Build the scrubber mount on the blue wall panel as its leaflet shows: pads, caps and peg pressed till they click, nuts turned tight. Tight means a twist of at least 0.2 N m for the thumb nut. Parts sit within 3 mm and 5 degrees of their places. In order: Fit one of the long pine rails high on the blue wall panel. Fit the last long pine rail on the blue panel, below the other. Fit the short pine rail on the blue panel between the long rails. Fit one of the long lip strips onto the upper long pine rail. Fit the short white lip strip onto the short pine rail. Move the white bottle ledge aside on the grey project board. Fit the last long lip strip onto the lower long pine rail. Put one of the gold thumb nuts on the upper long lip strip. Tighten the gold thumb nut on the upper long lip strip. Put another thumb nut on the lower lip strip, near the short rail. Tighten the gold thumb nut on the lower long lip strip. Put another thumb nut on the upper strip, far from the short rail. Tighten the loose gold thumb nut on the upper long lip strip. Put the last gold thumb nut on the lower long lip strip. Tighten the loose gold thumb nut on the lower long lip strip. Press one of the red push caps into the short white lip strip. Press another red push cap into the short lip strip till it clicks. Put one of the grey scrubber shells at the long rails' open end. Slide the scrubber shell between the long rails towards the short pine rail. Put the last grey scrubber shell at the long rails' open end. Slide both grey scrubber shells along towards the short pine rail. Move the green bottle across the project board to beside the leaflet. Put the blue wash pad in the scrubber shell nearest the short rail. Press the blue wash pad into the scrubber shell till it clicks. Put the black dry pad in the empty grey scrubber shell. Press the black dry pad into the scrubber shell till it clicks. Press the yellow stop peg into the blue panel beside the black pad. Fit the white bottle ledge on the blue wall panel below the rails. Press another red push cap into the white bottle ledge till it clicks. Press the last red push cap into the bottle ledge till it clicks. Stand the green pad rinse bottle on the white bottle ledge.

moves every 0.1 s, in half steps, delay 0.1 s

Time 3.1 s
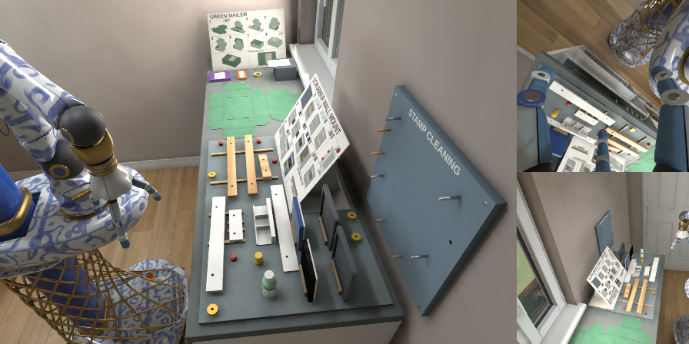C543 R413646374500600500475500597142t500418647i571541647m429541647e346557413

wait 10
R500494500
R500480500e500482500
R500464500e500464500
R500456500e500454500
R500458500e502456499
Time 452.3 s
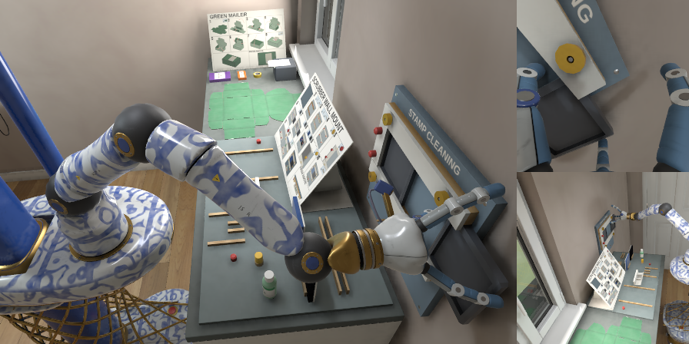C543 R574606324599492509504450414142t500409641i579545641m417548638e447577357

R497496500499492508500
R494496505499488511500
R491496518499486511500
R490498535501486507500m500500499
R488502549501488504500
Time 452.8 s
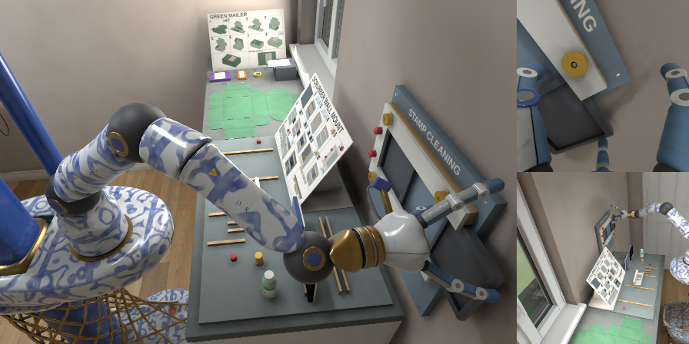C543 R572605327598500517515450415142t500409641i579545641m418548639e446576356

R490502557501490502500
R491500564500492500500m500500501
R490500570500492500500e490480532
R490500573500494500500
R493500568500496500500m503498502
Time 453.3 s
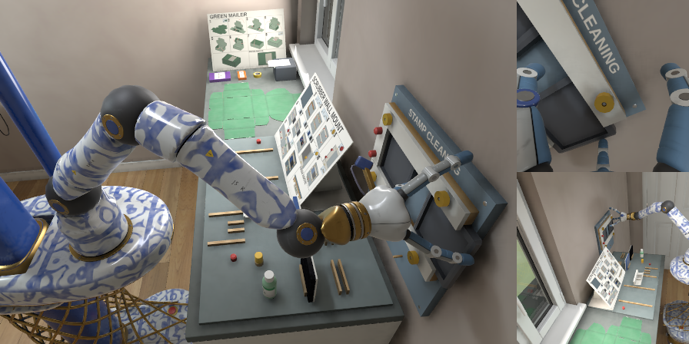C543 R569606345597501525522450416142t500409641i579545641m416549638e443570363

R495500553500496500500m503497502
R496500537
R498500523m501499501
R498500517
R499498514
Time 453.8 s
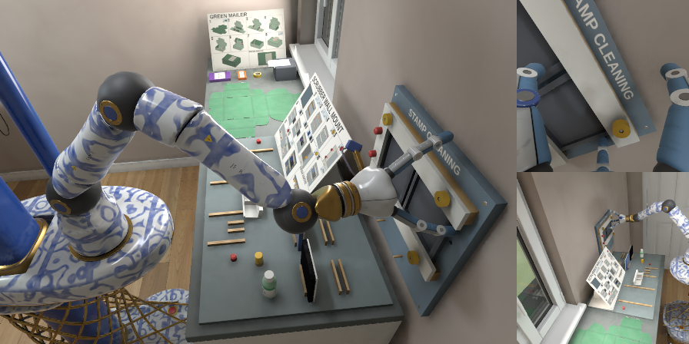C543 R568606355596501527523450416142t500409641i579545641m418547639e441568367

R499498508
hold
R495500497m500500499
R482500491
R473500489m500500499
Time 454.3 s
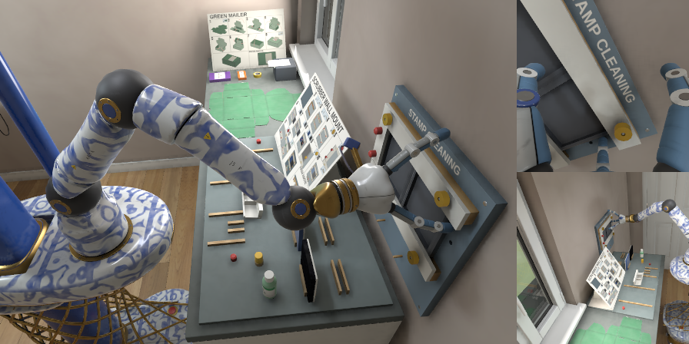C543 R567606355596501527524450416142t500409641i579545641m419547639e440567367

R469500487m501499501
R477498491m502499502
R489500496
hold
hold
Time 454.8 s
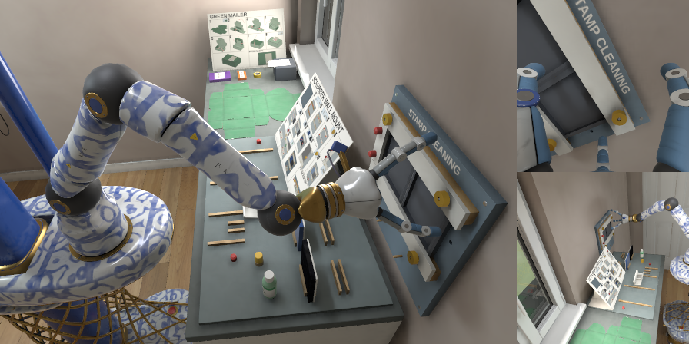C543 R562606354596501527523450416142t500409641i579545641m420546640e437564367

hold
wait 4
R493500501
R487500500
R489498499
hold
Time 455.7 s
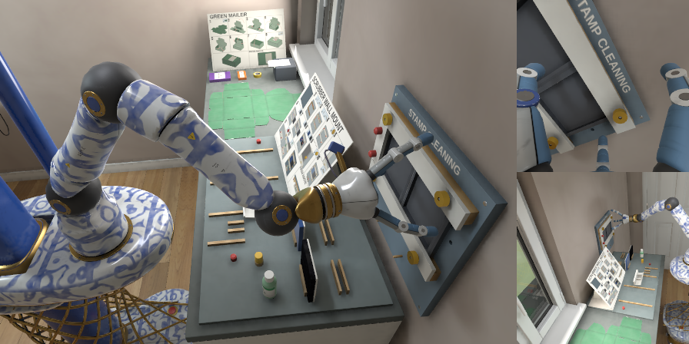C543 R560606354596501527523450416142t500409641i579545641m420546640e436564367

hold
hold
B498498500
B493492500
B486483501
B479476501
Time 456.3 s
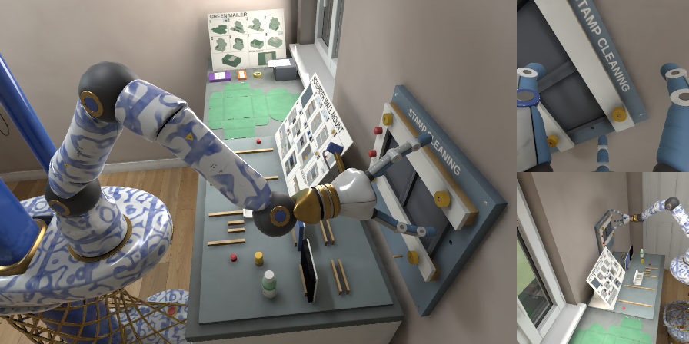C543 R559606353596501527524450416142t500409641i579545641m420546640e435563365

B475471501
B474470501
B475471501
B479476500
B485483500
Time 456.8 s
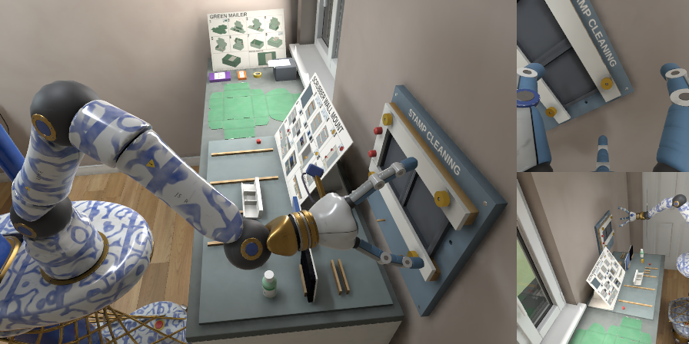C543 R547605336596500527524450416142t500409641i579545641m420546640e422563348

B493491500
hold
hold
hold
hold
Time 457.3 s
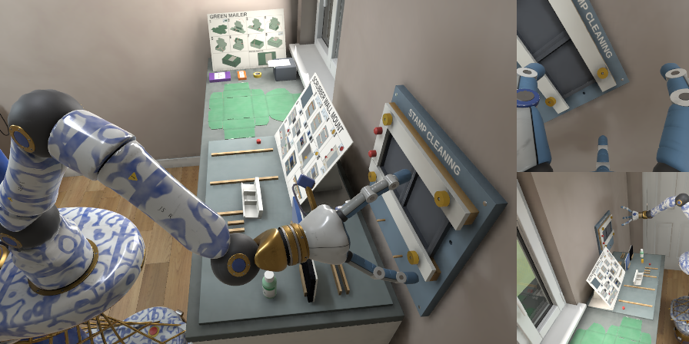C543 R545606333596501527524450417142t500409641i579545641m420546640e420564345

hold
hold
hold
Rt500498500i495497504m504497504
Rt500509504i489494505m512493506
Rt500508504i487492506m513492506
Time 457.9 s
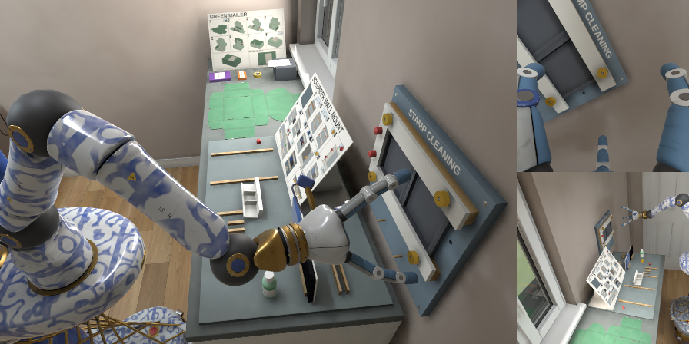C543 R545606333596501527524450416142t500408641i579545642m421546641e420563346

Rt500519509i486492506m514492506
Rt500520507i486492504m514492504
Rt500520507i486492504m514492504
Rt500521505i486492503m514492503
Rt500526501i486492502m514492502
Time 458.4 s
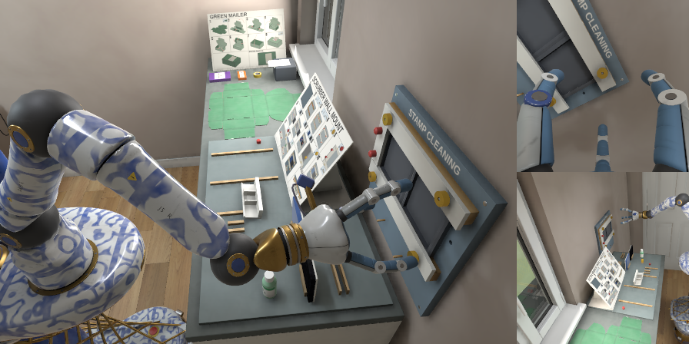C543 R545606333596501527524450416119t500433651i558533650m441534649e420563346

Rt500527499i488493501m513492501
Rt500527497i491495500m510494500
Rt500526494i493496499m508496499
Rt500525492i495497499m506497499
Rt500514496i500500498m502499498
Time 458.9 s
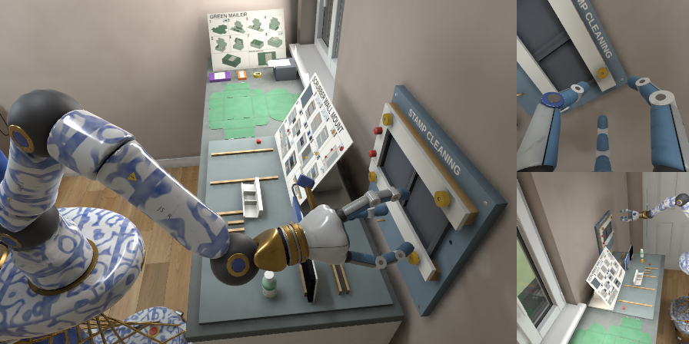C543 R545606333596501527524450416067t500472651i542524651m459524651e420563346

Rt500518492i496498498m505497498
Rt500521486i495498498m505497498
Rt500521485i494497498m506497498
Rt500519483i494497498m505497498
Rt500515484i495497498
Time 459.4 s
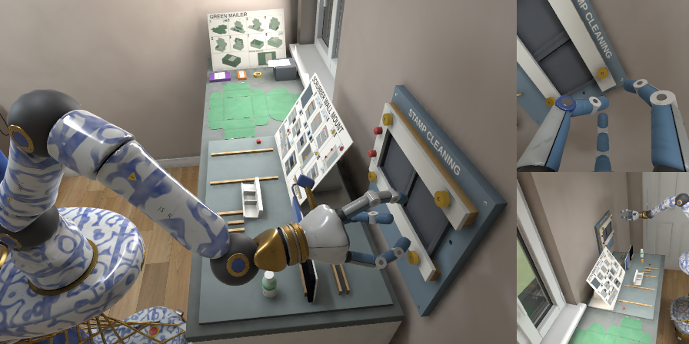C543 R545606333596501527524450416041t500505634i536521649m466520648e420563346

Rt500513486
Rt500512482
Rt500508489
Rt500504493
Rt500501496
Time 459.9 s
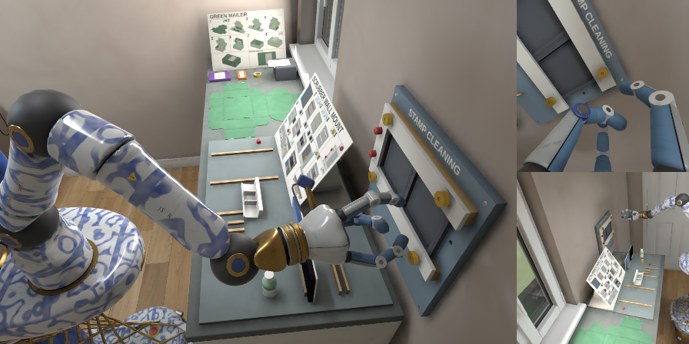C543 R545606333596501527524450416050t500526609i531518647m469518647e420563346

hold
Rt500500497
Rt500501494
R493498501497506497500t500501494
R487496500498514494500
R487496503496520493500
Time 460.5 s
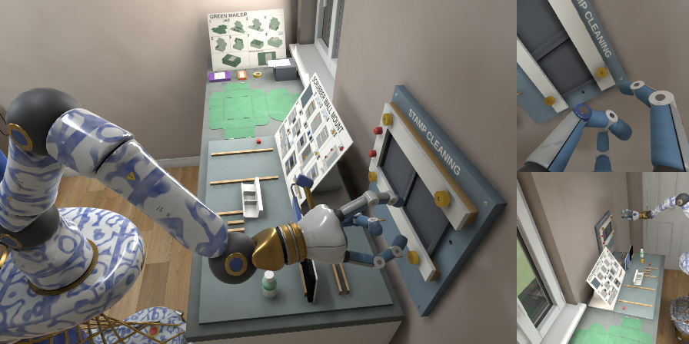C543 R543605332597499523519449416050t500528600i531518647m469518647e419562347

R490498503495522491500
R490500503492526491500t500500501
R486498501491528489500
R481498502490532488500t500500502
R480502504488534489500
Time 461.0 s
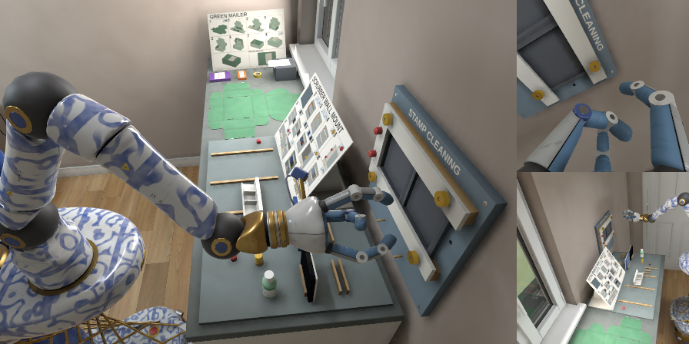C543 R540605332600491500494443418050t500528601i531518647m469518647e417560354

R478502505488536489500
R474502506487536490500
R471506506485536491500
R468508508484536493500
R466512510483536496500
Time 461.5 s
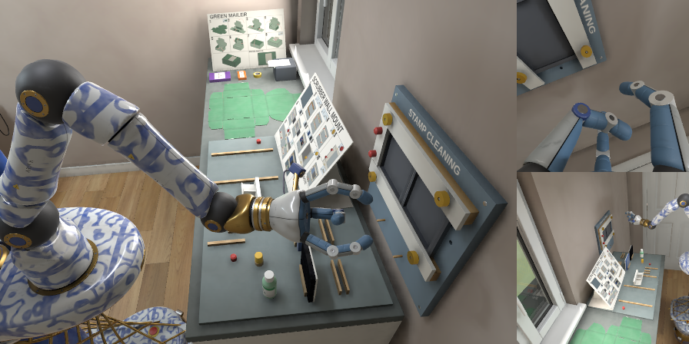C543 R532606333594481471466434433050t500528602i531518647m469518647e417560363

R463514512480536498500
R457520514480534501500
R452526517478532505500
R444534520478530511500
R441540523477526516500
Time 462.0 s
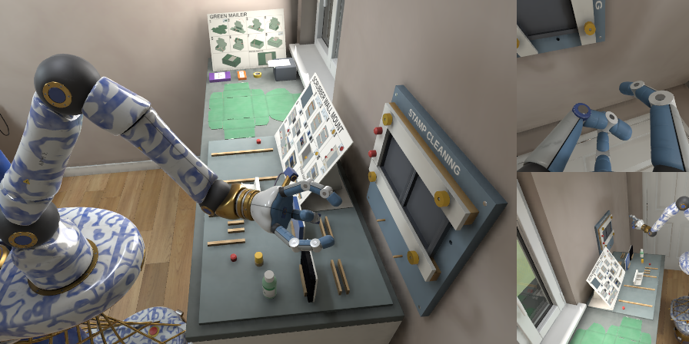C543 R521611336584477451453423456050t500528602i531518647m469518647e417561371

R436548527479522522500
R433556529482516528500
R433562532485510533500
R436566532490506535500
R440568531494502536500
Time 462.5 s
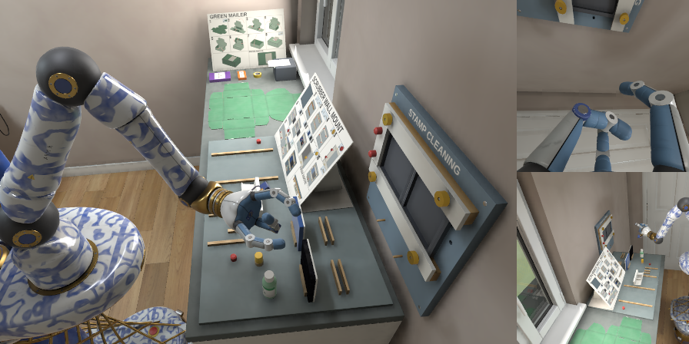C543 R504626343581488443469408476050t500528602i531518647m469518647e415561378

R442570530495498538500
R445572530498494538500
R450572531501492538500
R455574530503492539500
R458574527505490537500
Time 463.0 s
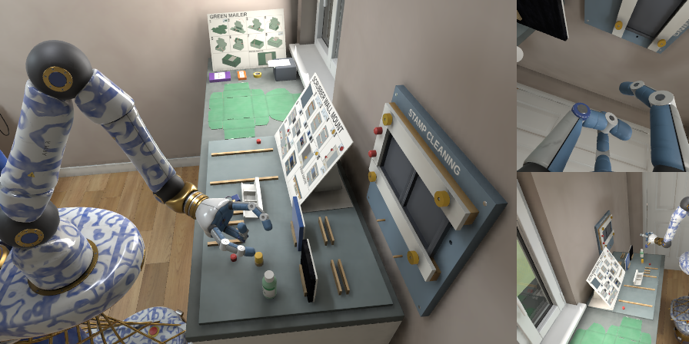C543 R488647352583517447506402479050t500528602i531518647m469518647e410559380

R464578525505488537500
R468580521508488538500
R477580519509488536500
R486580514509488536500
R502580506511488535500
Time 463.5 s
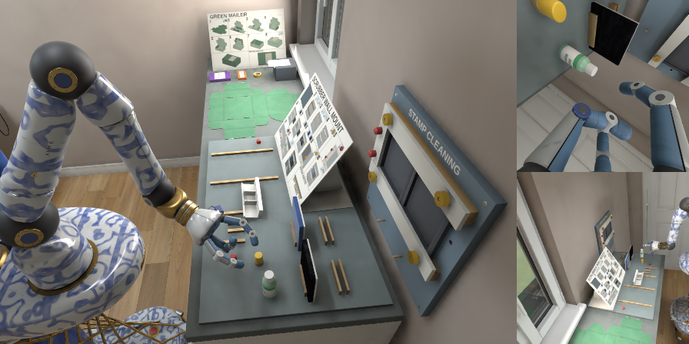C543 R480667357579543456536410476050t500528602i531518647m469518647e411560381

R517576496511488532500
R527558488509490524500
R528538487506494513500
R518518490
hold
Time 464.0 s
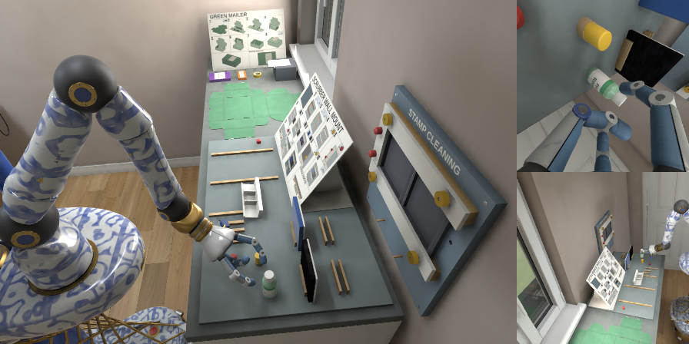C543 R485683356571562465556421474050t500528602i531518647m469518647e421565378

R500498500
hold
R503502500
R512510495
R521520491
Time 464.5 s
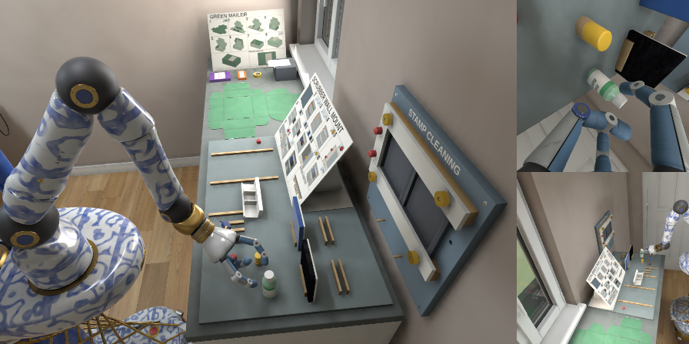C543 R486684355571562466556421474050t500528602i531518647m469518647e422566377

R524522488
R522520489
R518516493
R513512494
R507506496
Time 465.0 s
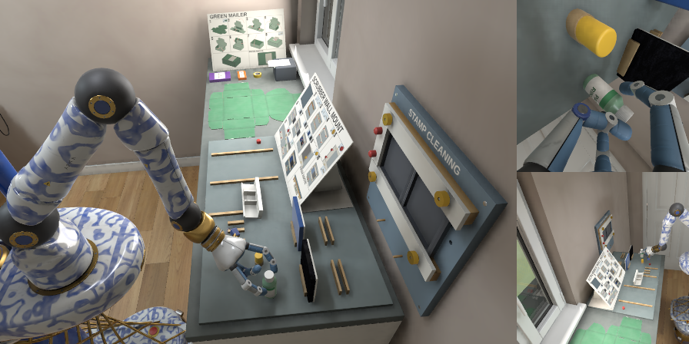C543 R492689353571562466556421474050t500528602i531518647m469518647e427571377

hold
hold
hold
Ri492495500m508495500
Ri490494501m510494501
Ri490494501m510494501
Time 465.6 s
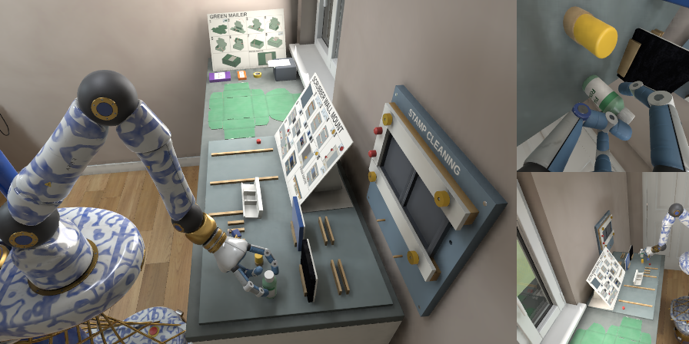C543 R492689353571562466556421474045t500528602i528516647m472516647e428571377

Ri489494499m511494499
Ri488493498m512494498
Ri487493497m514494497
Ri487494497
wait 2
R500484500
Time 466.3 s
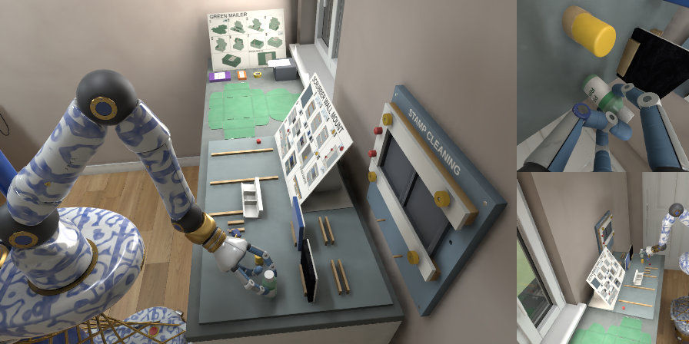C543 R492689353571561466556421474037t500528602i522511649m477511650e427571377

R501464502501498502500
R500442513503490500500
R500428528504482499500
R503428554506476501500
R507436577504472502500
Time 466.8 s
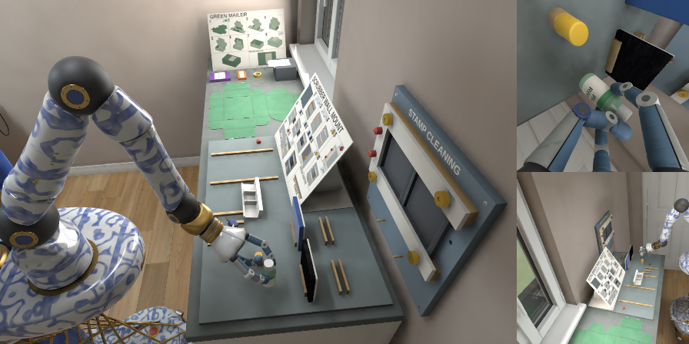C543 R492678356573562472557422476035t500528602i523508649m477509649e418562374

R509450593503470500500
R509460602504470499500
R510468606504470499500
R510474606503470500500
R508482607503472500500
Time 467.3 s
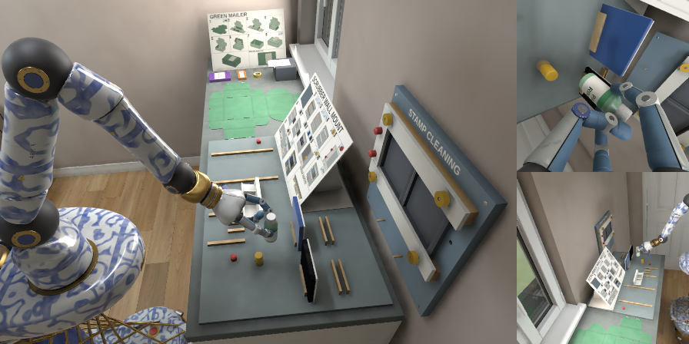C543 R494665381577563494562423489035t500528602i523508649m477509649e406555374

R508486607503472500500
R509490609502472499500
R509494609500472500500
R509500609500472500500
R509502609502472499500
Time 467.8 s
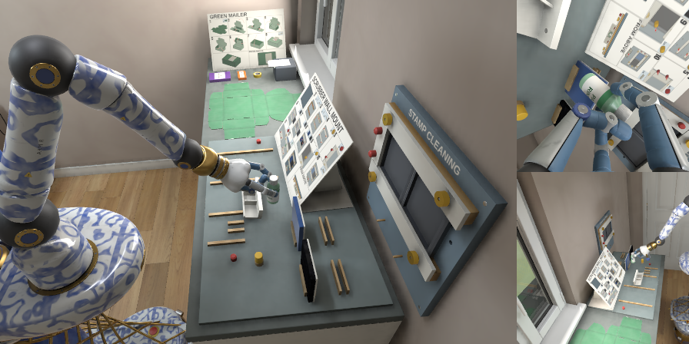C543 R497662410576563514563423505035t500528602i523508649m477509649e406557379

R509506609502472499500
R508512607499472498500
R509518609499472498500
R508524607500472497500
R510532603499472496500
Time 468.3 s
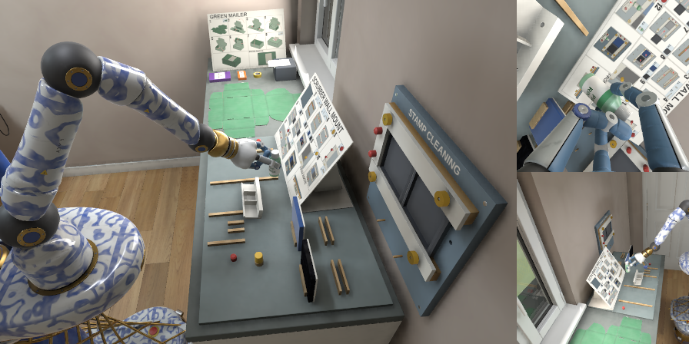C543 R500666443570563534559423522035t500528602i523508649m477509649e414565390

R509544596499472496500
R506560583497472497500
R507572565497474497500
R504566536499482496500
R502552512500490497500
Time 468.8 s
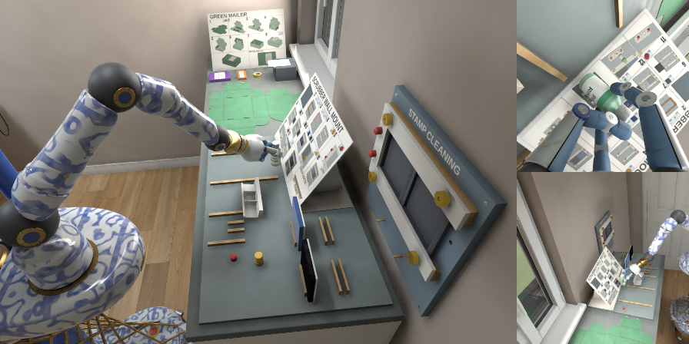C543 R501680465562562548550422538035t500528602i523508649m477509649e427580396

R500528500
R500510497
hold
hold
hold
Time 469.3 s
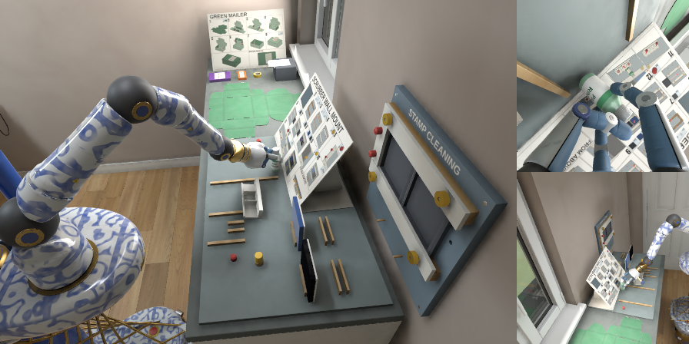C543 R501686466561562549548421539035t500528602i523508649m477509649e429583396

hold
hold
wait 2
R500508497503500497500
R500516497505500496500
R502516499504502499500
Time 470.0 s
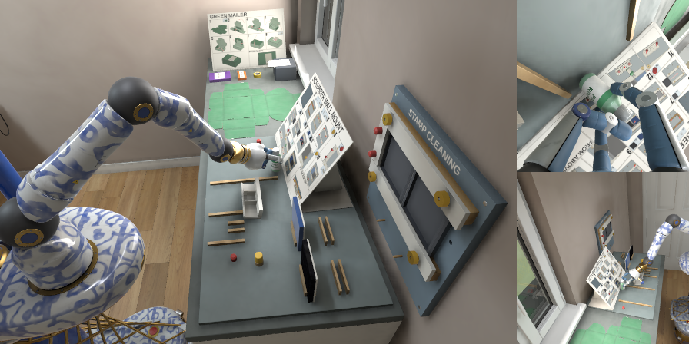C543 R501687466562560550547420537035t500528602i523508649m477509649e431585395

R500512500
hold
hold
hold
Ri512507500m488507500
Ri511506500m489506500
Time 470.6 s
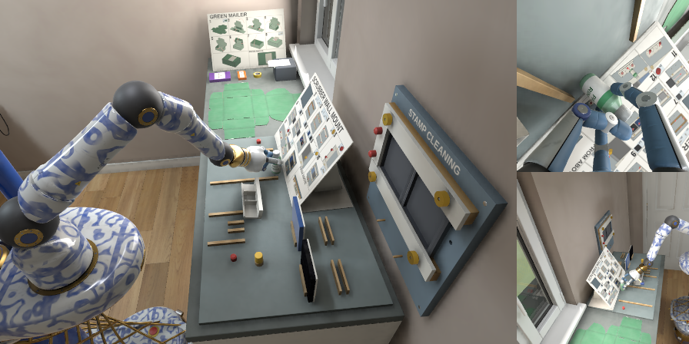C543 R501689466562560550548420536035t500528602i523508649m477509649e432586395

Ri511506499m489506499
Ri507505499m493505499
Ri501503498m500503498
Ri498503498
Rm503501499
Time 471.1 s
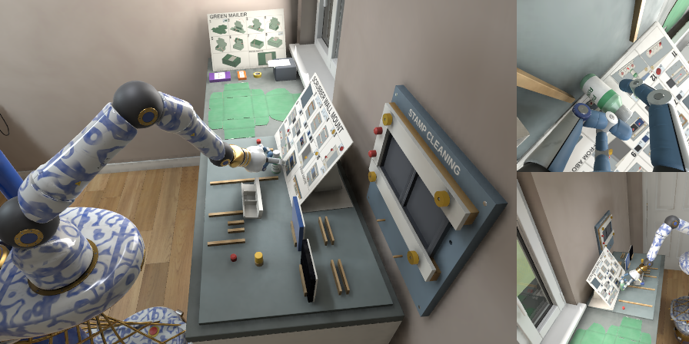C543 R501689466562560550548420536051t500528602i532517647m468517647e432586395

Rm502501499
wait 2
R489484493
R480466485
R474452478
R472450476
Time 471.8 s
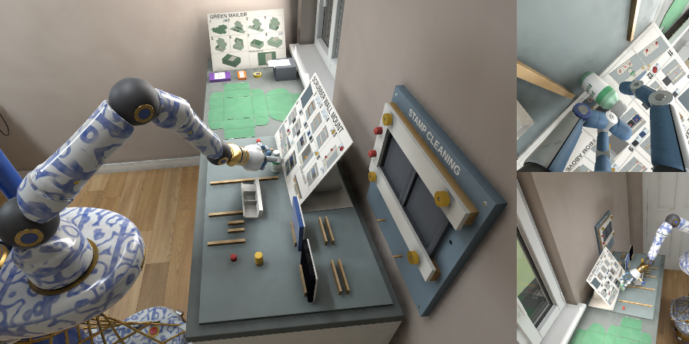C543 R499685464562560551547420536050t500528602i531518647m469518647e430582394

R475454479
R479462484
R490480490
R497492497
R500500500
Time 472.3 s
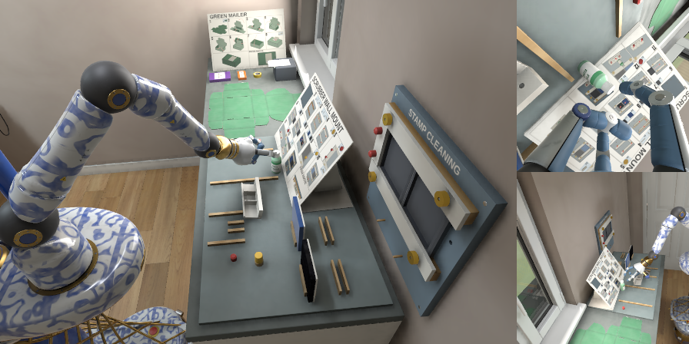C543 R494675459562560551547420536050t500528602i531518647m469518647e423572389

hold
hold
hold
Rt500490522i518511500m483510500
Rt500481529i519512501m481511501
Rt500479528i519512500m480511500
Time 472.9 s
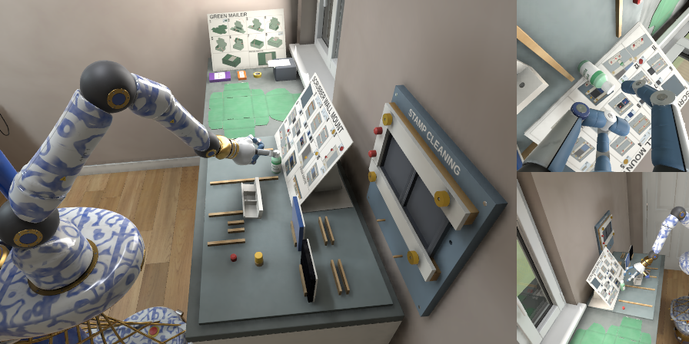C543 R494675459562560550548420536063t500520620i543525648m458524647e423572389

Rt500477521i513508500m486508500
Rt500481514i510506500m490506500
Rt500487508i508504500m492505500
Rt500496500i507504500m493504500
Rt500500498i507504500m493504500
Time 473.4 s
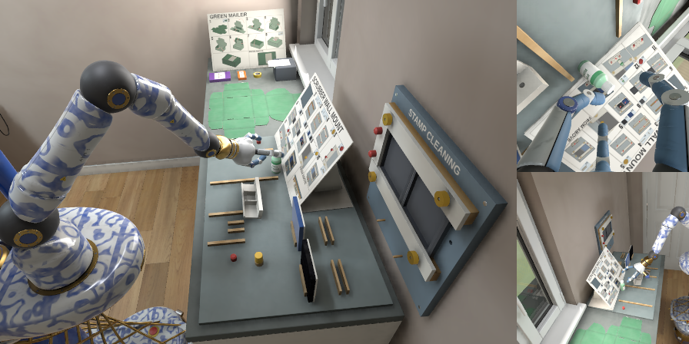C543 R494675459562560550548420536077t500494642i558534648m442533648e423572389

Rt500499499i507504500m494504500
Rt500493506i507504499m494504499
Ri506503499m494503499
hold
R499496498
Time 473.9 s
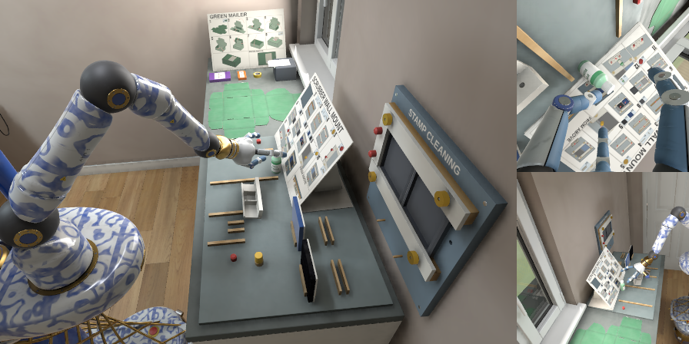C543 R494675459562560550548420536096t500489646i568540647m432539647e423572389

R491482492500502497500m499501500
R483466480502508496500
R481460451504516492500
R484468420504522489500
R490482400504526489500
